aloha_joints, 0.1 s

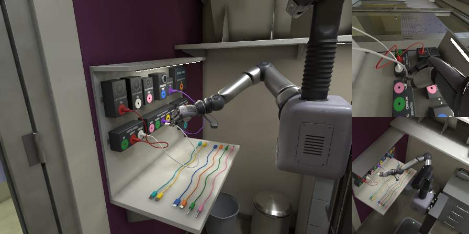R joints 137 56 38 130 -7 23 -100, 518 -54 251, 75 12 -65, 29 83 48, 0, tips 12 30 104, 14 45 105, 6 37 55, -9 36 49. Torso joints 802. Base. Camera 143 675 534, 42 -86 -30, -90 -43 -4
[2.384, 0.975, 0.669, 2.262, -0.123, 0.404, -1.745, 0.00, 0.012, 0.030, 0.104, 0.014, 0.045, 0.105, 0.006, 0.037, 0.055, -0.009, 0.036, 0.049, 0.802, 0.000, 0.000, 0.000]

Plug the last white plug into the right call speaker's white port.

[2.297, 1.036, 0.874, 2.264, -0.299, 0.322, -1.692, 0.00, 0.013, 0.036, 0.103, 0.015, 0.038, 0.103, 0.006, 0.037, 0.055, -0.009, 0.036, 0.048, 0.802, 0.000, 0.000, 0.000]
